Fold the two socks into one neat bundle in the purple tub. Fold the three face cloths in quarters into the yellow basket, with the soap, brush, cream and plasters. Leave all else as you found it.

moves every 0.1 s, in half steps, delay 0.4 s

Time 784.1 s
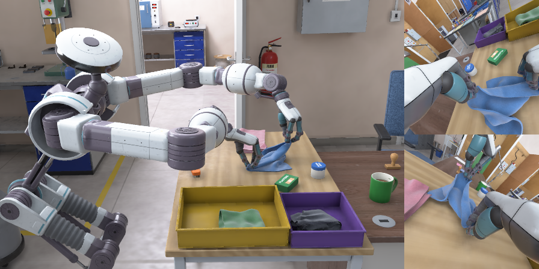C521 R547675627517598496596482477001t521543655i530565656m506565656e486611522 L589655640503600495449505586000t521451653i533444653m506434654e485604731

hold
hold
hold
hold
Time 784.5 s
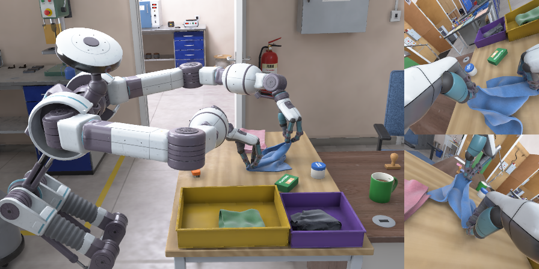C521 R547675627517598496596482477000t520544655i530562655m506562654e486611522 L589655640503600495449505586000t521451653i533444653m506434654e485604731

R501496498499498502500 L499498502
R502488496 L498494504
R501478494501494503500 L497490505500498500500
R499470493501492503500 L495486506498496499500
R500462491501490503500 L492482507498496499500
R500460491502488501500e488474476 L488480510498494499500e488482519
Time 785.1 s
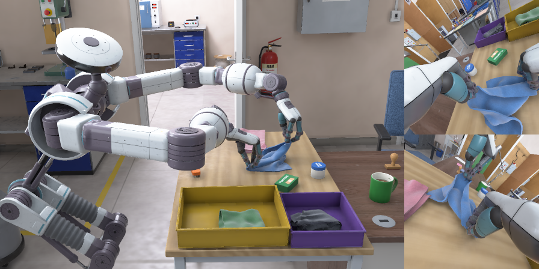C521 R548674626517598496596483478000t520544655i530561654m506562654e486611522 L589655640503600495449505586000t521451653i533444653m506434654e485603731

R502460487501482503500e481472466 L487480512498494499500e487480520
R502462483499478502500e478476460 L486478513498494499500
R503460481500476500500e475482456 L486478511498496499500
R505464478502476501500e473486455 L485476512500494500500
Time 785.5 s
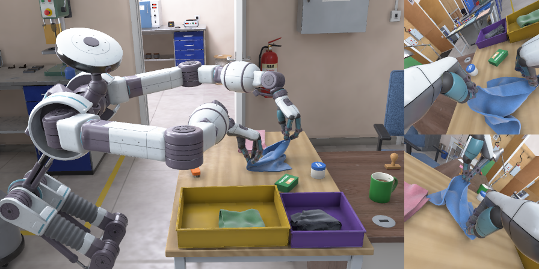C521 R548667625516599497598484484000t520544655i531561654m506562654e484607518 L587652642503600494447507584000t521451653i533444653m506434654e483601734

R508462475501476503500e472486454 L480474512500494500500
R506464474501476503500e472484459 L478474513500496500500
R505468473502478501500e470484458 L479476514498496499500
R506474476502480501500e473490461 L482478513497496501500
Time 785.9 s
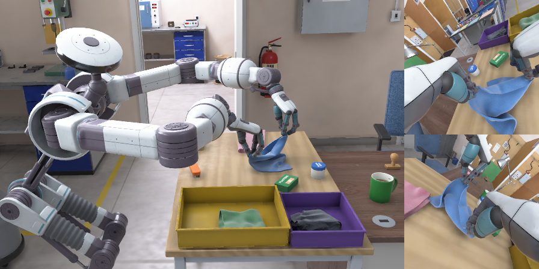C521 R548659621515599499599485501000t520544655i531561654m506561654e479603510 L584647644504600494443508582000t521451653i533444653m506434654e480598739

R506480480502484501500 L487484509499496502500
R505486485500488500500 L487488507
R504490493500494500500
hold
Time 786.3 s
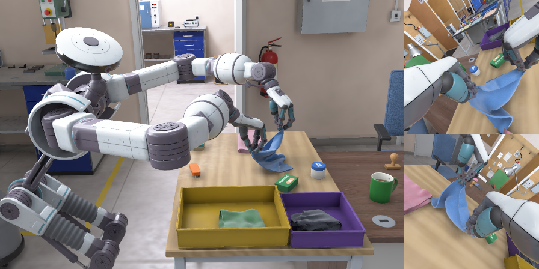C521 R549653616514599502598486516000t520544655i531561654m506561654e474600502 L580642647505600493441509580000t521451653i533444653m506434654e477595744

R500500500
hold
hold
hold
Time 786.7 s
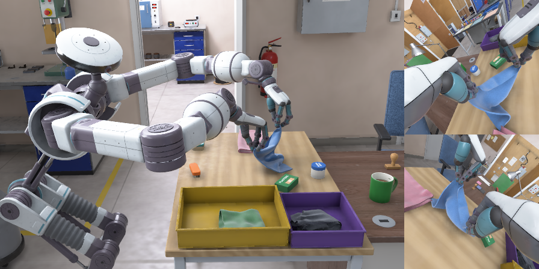C521 R550651614514599503597486521000t520544655i531561654m506561654e472599499 L579640648505600493440508579000t521451653i533444653m506434654e476594745

hold
R502494496500496500500 L496494503498498499500
R502488492500492500500 L493490505
R504478488500488500500 L487484507499496497500
R505472487500484500500 L482480509499496497500
